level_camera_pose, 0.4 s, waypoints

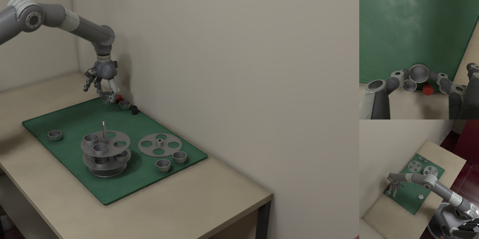R -321 916 1832, -1 100 2, -72 -2 70, 47, tips 0 -37 176, 30 116 164, 0 34 178, -30 116 164. Base. Camera 999, 0 49 87, 100 0 0
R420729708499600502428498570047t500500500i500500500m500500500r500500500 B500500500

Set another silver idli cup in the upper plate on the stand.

R424721684499600501428498570032t500516496i500487509m500477494r500487508
